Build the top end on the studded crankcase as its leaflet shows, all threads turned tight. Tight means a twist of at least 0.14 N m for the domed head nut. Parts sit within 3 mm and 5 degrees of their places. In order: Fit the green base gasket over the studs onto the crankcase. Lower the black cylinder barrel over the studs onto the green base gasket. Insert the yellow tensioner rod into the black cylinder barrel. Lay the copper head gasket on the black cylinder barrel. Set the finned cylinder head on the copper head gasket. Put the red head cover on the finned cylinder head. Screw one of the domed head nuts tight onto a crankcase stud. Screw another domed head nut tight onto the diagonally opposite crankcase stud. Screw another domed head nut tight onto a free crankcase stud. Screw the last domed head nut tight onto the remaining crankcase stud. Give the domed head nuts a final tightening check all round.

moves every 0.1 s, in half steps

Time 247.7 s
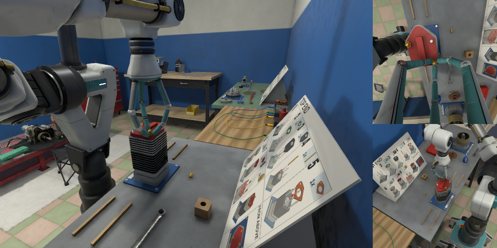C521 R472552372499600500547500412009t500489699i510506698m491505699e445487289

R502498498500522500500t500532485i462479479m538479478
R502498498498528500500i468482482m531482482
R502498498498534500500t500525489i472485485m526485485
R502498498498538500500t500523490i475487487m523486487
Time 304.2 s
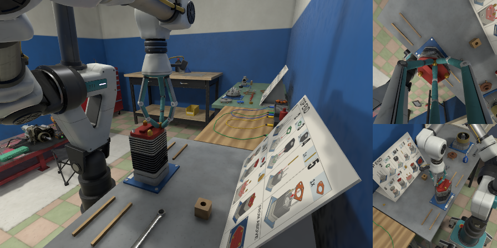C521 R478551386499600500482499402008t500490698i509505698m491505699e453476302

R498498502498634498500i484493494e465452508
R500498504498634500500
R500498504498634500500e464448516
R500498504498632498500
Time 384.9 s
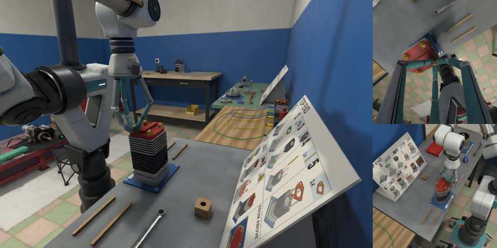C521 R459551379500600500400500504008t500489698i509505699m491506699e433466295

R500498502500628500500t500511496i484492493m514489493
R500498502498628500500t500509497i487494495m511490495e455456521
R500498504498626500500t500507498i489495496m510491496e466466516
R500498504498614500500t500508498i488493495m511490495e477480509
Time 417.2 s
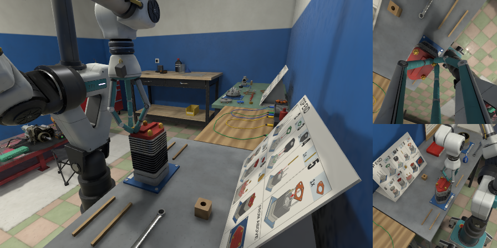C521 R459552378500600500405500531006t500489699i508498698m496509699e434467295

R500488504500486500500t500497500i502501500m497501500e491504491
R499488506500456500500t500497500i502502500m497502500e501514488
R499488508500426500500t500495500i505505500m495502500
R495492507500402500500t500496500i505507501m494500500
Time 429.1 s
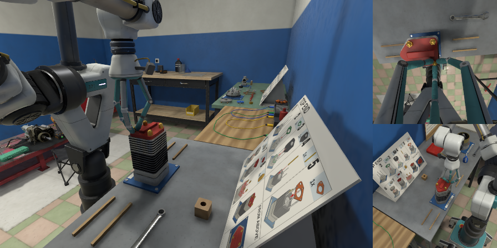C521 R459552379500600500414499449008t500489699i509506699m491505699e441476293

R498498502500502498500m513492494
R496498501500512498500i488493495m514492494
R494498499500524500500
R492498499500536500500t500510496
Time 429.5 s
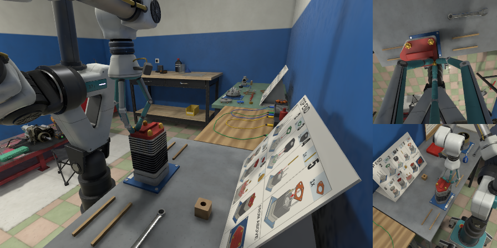C521 R459552379500600500410500457008t500489699i509504698m491505699e440476292

R490498499500544500500t500512495i486493494m515491493e474484497
R488498499500548500500t500514495i485494494
R486498496500550502500t500513495i484496494
R482498496500544502500m512491494
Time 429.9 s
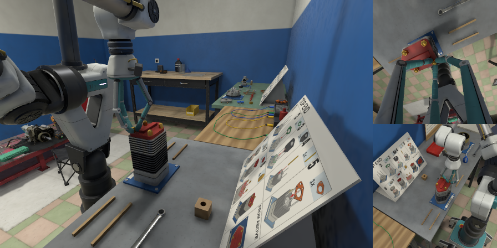C521 R458552379500600501401500485008t500486699i510501698m493505698e437473292

R480498496498538502500
R482498496498524502500t500516495i483501495m510491495
Ri492499498m507493497
Ri494494497
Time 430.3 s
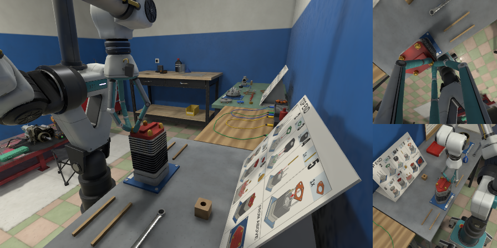C521 R457552377500600500400500499003t500485699i500502695m493502698e434471292

Rm514494494
hold
hold
R487498504
R483498504500500500500
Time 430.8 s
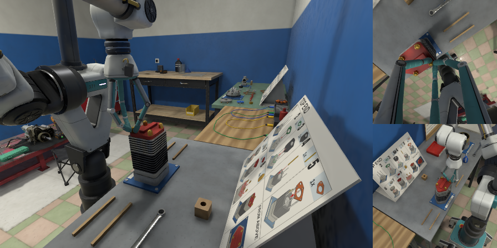C521 R457551377501600500400501499003t500484700i502499695m495503697e434471292

R481498506500504500500
R479500507500506502500m511493495
R477500509500510502500
R477500509500512502500
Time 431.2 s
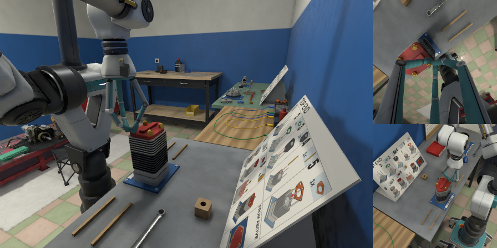C521 R455551377501600500400501504004t500483700i498494693m500501696e433470292

R481498510502510502500
hold
hold
hold
R491498505t500518494i499505501m504495497
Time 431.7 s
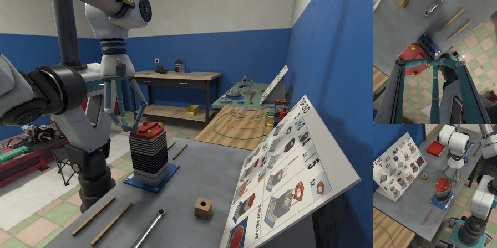C521 R455551377501600500400501508006t500482701i498493693m501502696e432469292

R498496502t500510497i507510504m495500501
R500490502t500500498i517515506m485506503
R506482503t500492500i520515506m482505503
R508480503500492500500t500489502
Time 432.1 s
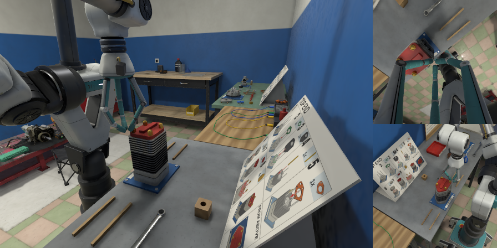C521 R455550376500600500400500508015t500485698i512506698m488507699e432470292

R509480505500482500500t500490502e495502495
R507486505500456500500t500497501
R510494503500428500500t500500499
R510500499500404500500t500502499
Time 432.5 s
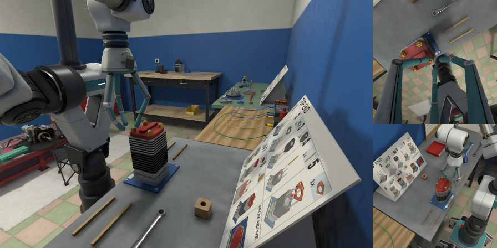C521 R456548377500600500401500483030t500477700i518510699m481510699e434472291

R512500499498396500500e532546488
R510498501498404500500t500501500e526538489
R508498503498422500500e521532493
R504498502500450500500e509524491
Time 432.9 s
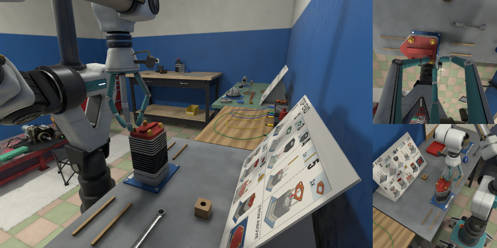C521 R459548376500600500428500430029t500479699i518510699m481510699e440478290

hold
hold
hold
hold
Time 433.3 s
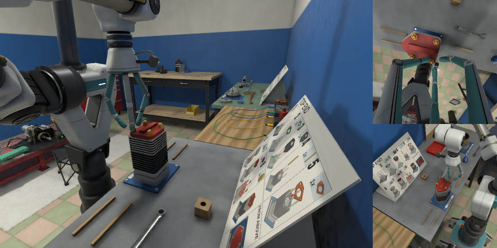C521 R459548376500600500436500423029t500479699i518510699m481510699e440480290

R500506504500498500500
R500514504500494500500
R500518504
R498516502
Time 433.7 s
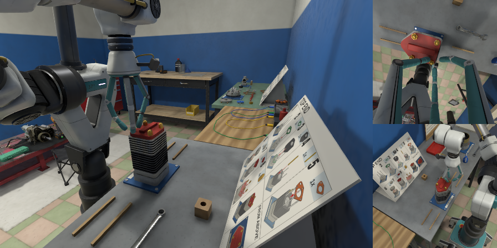C521 R459550376500600500438500422029t500479699i518510699m481510699e441481290

R496508500
R492502497
R493500495
R491498493
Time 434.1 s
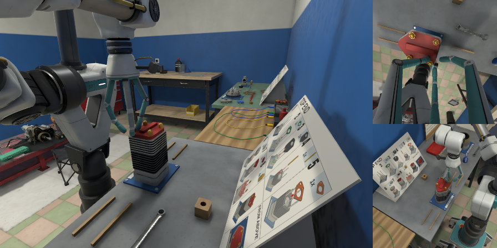C521 R458551375500600500438500422030t500478699i518510699m481510699e441482289

R491498493t500501500
R491498493
Rt500505499
hold
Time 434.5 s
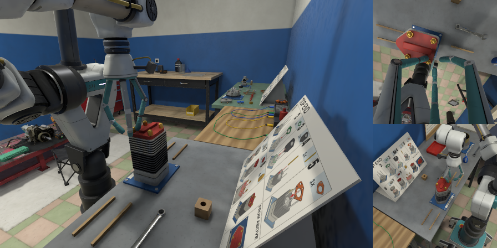C521 R457551374500600501438501422033t500473700i518510699m481510699e439483287

Rt500508499
Rt500509498
Rt500510498
Rt500511498
R493500495t500512497
R489500491t500513497
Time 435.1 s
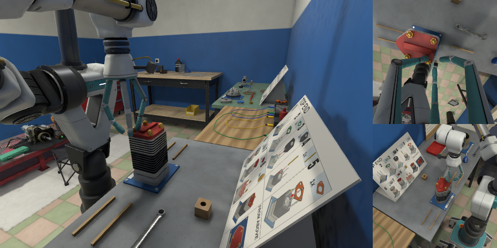C521 R458551374500600501438501422032t500474700i518510699m481510699e439483287

R486498486t500514497
R484498484t500516497
R483498488t500518496
hold
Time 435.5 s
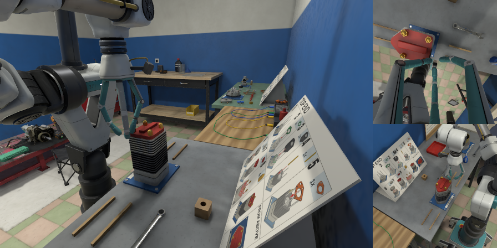C521 R456551371500600500437500422023t500488698i518510699m481510699e436484285

Rt500495501
Rt500490502
hold
Rt500495501
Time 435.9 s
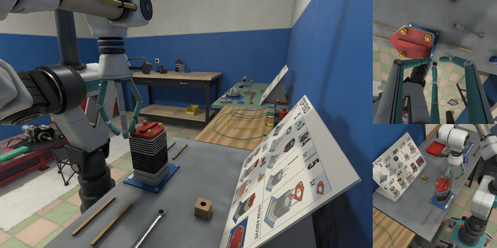C521 R455551371500600500438500422027t500482699i518510699m481510699e436484285

hold
R500496502t500496501
R502488502
R503482504500504500500t500495501
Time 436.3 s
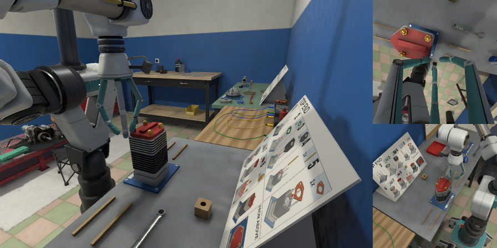C521 R455550371500600500437500422029t500478699i518510699m481510699e436484285

R503480508498510500500
R504486517498526500500t500500501e495478509
R507492529500546500500t500502500
R506496535500556500500
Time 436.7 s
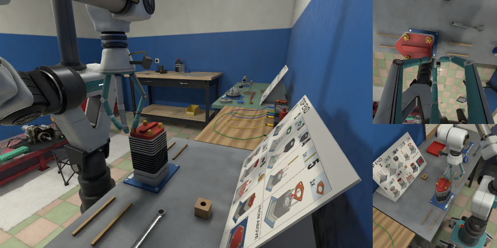C521 R456548373500600500427500432030t500477700i518510699m481510699e437479288

R506498535500554500500
R505504527500542500500
R502512516
R499516506
